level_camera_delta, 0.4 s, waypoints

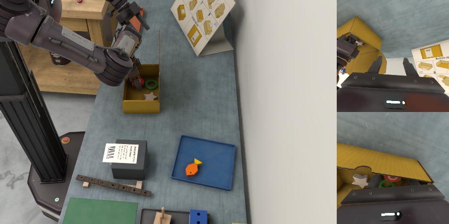R -119 1001 1008, 23 97 8, -33 0 94, 63. L -97 862 1183, 63 70 -35, 48 0 88, 60. Base. Camera 1020, 1 77 64, 100 -2 0

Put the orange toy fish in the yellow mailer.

R507433486500500500501 L500500500 B500500500
